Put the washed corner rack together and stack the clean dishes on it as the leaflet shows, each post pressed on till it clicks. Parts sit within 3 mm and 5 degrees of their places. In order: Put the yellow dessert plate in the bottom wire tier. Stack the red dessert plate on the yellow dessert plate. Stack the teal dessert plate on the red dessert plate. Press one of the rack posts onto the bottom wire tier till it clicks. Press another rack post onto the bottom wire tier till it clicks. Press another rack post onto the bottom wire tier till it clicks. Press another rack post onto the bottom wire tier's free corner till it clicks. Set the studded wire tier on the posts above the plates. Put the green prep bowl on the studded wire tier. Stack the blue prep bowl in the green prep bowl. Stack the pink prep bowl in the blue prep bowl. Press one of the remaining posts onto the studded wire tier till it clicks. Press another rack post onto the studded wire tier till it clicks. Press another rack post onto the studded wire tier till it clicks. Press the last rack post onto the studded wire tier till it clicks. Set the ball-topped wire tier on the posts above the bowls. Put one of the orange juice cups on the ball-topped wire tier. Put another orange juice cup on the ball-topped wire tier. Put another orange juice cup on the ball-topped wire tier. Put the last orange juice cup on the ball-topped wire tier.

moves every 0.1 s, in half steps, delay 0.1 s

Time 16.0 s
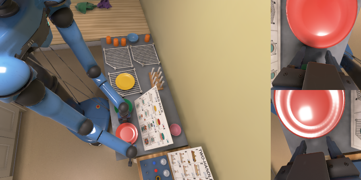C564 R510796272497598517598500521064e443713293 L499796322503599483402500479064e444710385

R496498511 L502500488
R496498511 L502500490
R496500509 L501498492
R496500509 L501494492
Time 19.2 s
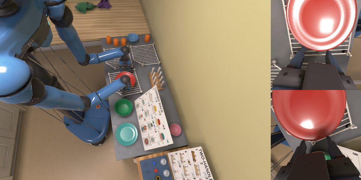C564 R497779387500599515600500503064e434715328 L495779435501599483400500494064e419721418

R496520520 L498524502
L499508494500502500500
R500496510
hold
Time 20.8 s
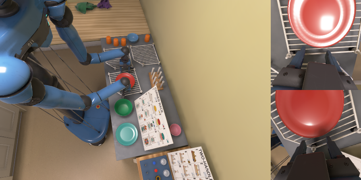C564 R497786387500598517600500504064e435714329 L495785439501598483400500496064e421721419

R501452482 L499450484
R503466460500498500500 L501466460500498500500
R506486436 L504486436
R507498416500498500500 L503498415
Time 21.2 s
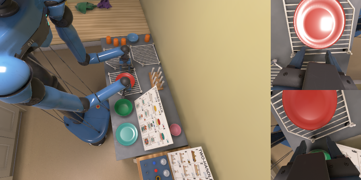C564 R498777381500598517600500505064e433716326 L495777433501598483400501495064e419721418

R509500406 L505500405500498500500
R509500404500498500500 L505498403
R507500406 L505500403498498500500
R507500406498498502500 L505500405
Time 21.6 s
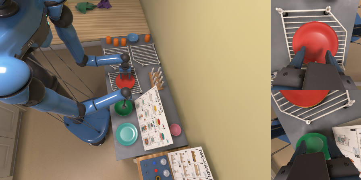C564 R500777360499598518600500506064e428718318 L496777412501599483400500494064e416721416

R509500404 L505500405498498500500
R509500404500498500500 L507500404
R508500402 L506500401500498500500
R508500402498498500500 L506500401
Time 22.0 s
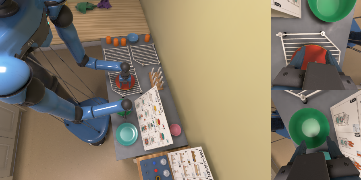C564 R501777338499598518600500508064e424719312 L497777391502599483400500493064e417721415

R509500404 L507498404498498500500
R509500406498498500500 L505498403
R509500404 L505500403498498500500
R509500404500498500500 L507500404
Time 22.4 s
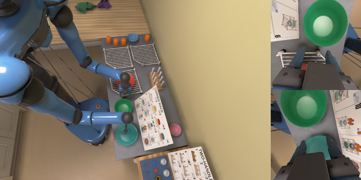C564 R503777317499598518600500509064e424720308 L498777369502599483400500491064e423720412

R509500404 L507500404498498500500
R509500404498498500500 L508498402
R509500404 L505498403500498502500
R507500404 L505498403
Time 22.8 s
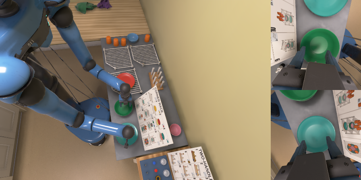C564 R505777295499598518599499510064e428719304 L500777347502599483401500490064e432718404

R509500406498498500500 L505502405498498500500
R509514416 L505514416
R506528432500498502500 L504528432498498500500
R504538458 L502538458
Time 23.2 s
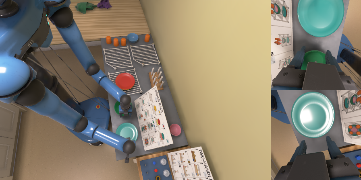C564 R507779275498598518599500512064e434716297 L501779327502599483401500489064e440714392

R504540480498498500500 L501540482500498500500
R501526496 L500526498
hold
hold
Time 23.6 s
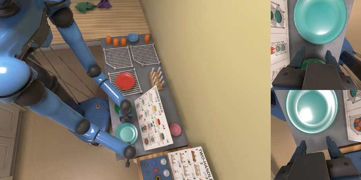C564 R508786271497598518599500513064e438715294 L501786323502599483401500487064e444711387

hold
R500514500 L500514498
R500530498 L501530496
R500536498 L501536496
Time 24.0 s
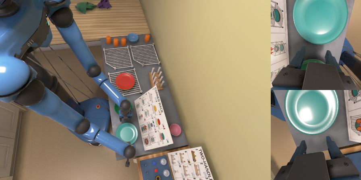C564 R507789271498598517599500513064e438715294 L501788323502599483401500487064e444711387

R500536500 L502536498
R500532502 L500532500
R500526502 L500526500
R499514506 L501514494
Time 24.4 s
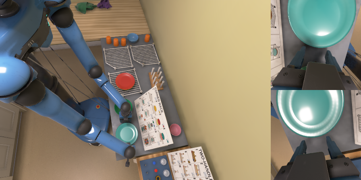C564 R508796271497598517599500513064e440714293 L501796323502599483401500487064e446709384

R498504510 L502504490
R498500512 L500500488
R498500512 L500498488
R499500508 L501498492
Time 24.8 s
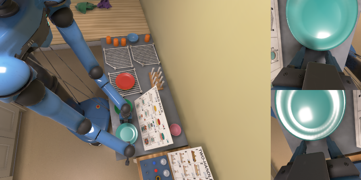C564 R507798273498599517599500513064e440714294 L501798321502599484401500487064e448707382

R499498508 L501496492
R497482508 L501480492
R497464508 L501460492
R496440509502500500500 L501436494
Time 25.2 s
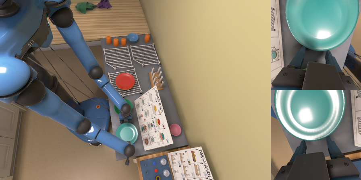C564 R508795273498599516599500512064e439715295 L502795321502599484401500486064e448707382

R496424513 L500420498496504497500
R494432531504500501500 L499426518
R492450553504500501500 L499444540
R492472578 L498470565498506502500
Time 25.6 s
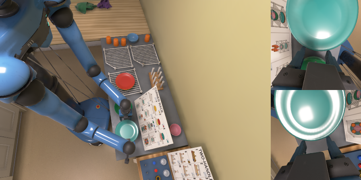C564 R507781277499599516599499511064e434716297 L501781324503599484401501487064e443711387

R491490596504500501500 L495488582
R489498606 L494496590496504499500
R490498608504500501500 L495496593
R489498606504500501500 L493496592498504500500
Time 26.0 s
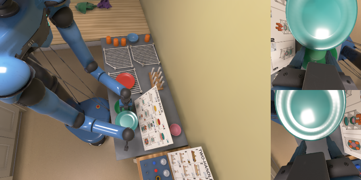C564 R505778296499599516600500510064e428719303 L500779344502599483401500488064e436717399

R489498606504500501500 L494496590498506500500
R491500606504500501500 L494498590
R491500606504500501500 L493498592
R490498608504500501500 L493498592498506500500
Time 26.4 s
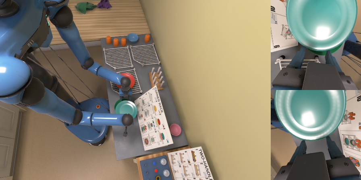C564 R503778318499599516600500508064e424720308 L499778366501599483401500490064e427720409

R490496608 L495498593
R491496606504500499500 L493498592
R491498606 L493498592
R493498606504500501500 L493498592498504500500
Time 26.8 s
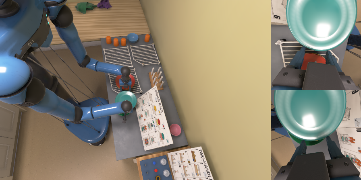C564 R501778340499599515600500506064e424720312 L498778388501599483400500492064e420721414

R493498606 L493498592
R493496606 L493498592500504500500
R490496608504500499500 L493498592
R490496608 L493498592498504500500
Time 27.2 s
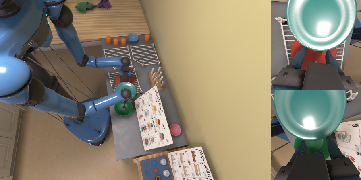C564 R499779362499599515600500505064e427718317 L497778410501599484400500493064e416721416

R491494606506500501500 L492500590498504500500
R492494602506500501500 L492500586498504500500
R493498592 L494502576
R496506568 L495510552
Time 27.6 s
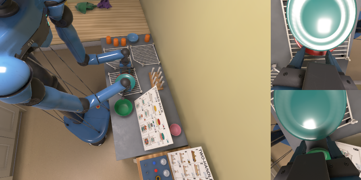C564 R497779382499599515600500504064e432716326 L496778430501599483400500495064e418721417

R498514542 L495518526
R498510522 L497514506
hold
R501494508504498499500
